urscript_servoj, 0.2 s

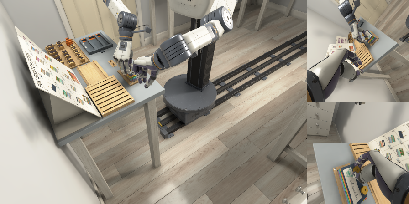R joints 85 16 -94 86 58 -58 50, 615 52 869, 0 -1 -100, 88 48 0, 17, tips 15 31 124, 24 62 125, 7 64 126, -10 42 58, -22 41 53. L joints 81 24 -34 27 85 -100 -106, 710 276 977, 27 -17 -95, 23 97 -11, 13, tips 15 -33 125, 24 -60 125, 7 -61 126, -10 -40 66, -21 -39 60. Torso joints 627. Base. Camera 1077 716 1467, -46 -51 -72, -69 72 -6
servoj([1.4844, 0.2843, -1.6384, 1.4924, 1.0082, -1.0157, 0.8753]) # right
rq_move(209) # right
set_thumb([0.015, 0.031, 0.124]) # right
set_index([0.024, 0.062, 0.125]) # right
set_middle([0.007, 0.064, 0.126]) # right
set_ring([-0.010, 0.042, 0.058]) # right
set_little([-0.022, 0.041, 0.053]) # right
servoj([1.4222, 0.4142, -0.5913, 0.4628, 1.4879, -1.7497, -1.8551]) # left
rq_move(220) # left
set_thumb([0.015, -0.033, 0.125]) # left
set_index([0.024, -0.060, 0.125]) # left
set_middle([0.007, -0.061, 0.126]) # left
set_ring([-0.010, -0.040, 0.066]) # left
set_little([-0.021, -0.039, 0.060]) # left
set_torso([0.627])
set_base([0.000, 0.000, 0.0000])

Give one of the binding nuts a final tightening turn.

servoj([1.4755, 0.1993, -1.6313, 1.4839, 0.8595, -1.2803, 1.3119]) # right
rq_move(248) # right
set_thumb([0.016, 0.037, 0.123]) # right
set_index([0.023, 0.061, 0.124]) # right
set_middle([0.006, 0.059, 0.124]) # right
set_ring([-0.010, 0.043, 0.056]) # right
set_little([-0.022, 0.042, 0.051]) # right
servoj([1.4205, 0.4152, -0.5906, 0.4674, 1.4885, -1.7493, -1.8529]) # left
rq_move(219) # left
set_thumb([0.015, -0.032, 0.125]) # left
